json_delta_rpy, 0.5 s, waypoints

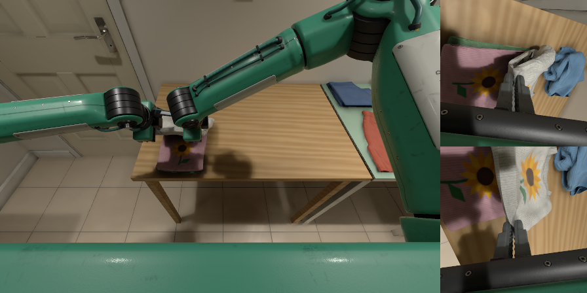R 542 80 145, 46 0 -89, 89 3 46, 4. L 542 217 147, 47 1 -88, 88 3 47, 5. Base. Head 0 53. Camera 130 2 602, 60 0 -80, 0 -100 0

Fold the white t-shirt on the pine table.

{"right": {"position": {"x": -36.1, "y": -1.0, "z": -31.1}, "rotation": {"roll": 0.0, "pitch": 0.3, "yaw": 0.6}, "grip": 0.02}, "left": {"position": {"x": -34.7, "y": -0.7, "z": -31.7}, "rotation": {"roll": -0.4, "pitch": -0.2, "yaw": 0.5}, "grip": 0.03}, "base": {"forward": -0.1, "left": 0.6, "turn_left": 0.0}, "head": {"pan": -0.1, "tilt": 0.0}}
